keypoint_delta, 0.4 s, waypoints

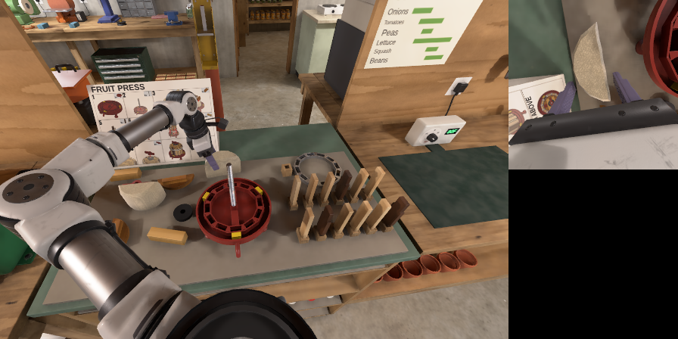R -140 505 540, 24 97 7, 25 1 -97, 69. Base. Camera 1468, 0 72 70, 100 0 0

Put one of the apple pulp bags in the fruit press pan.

R499500499510499471494499533 B500500500
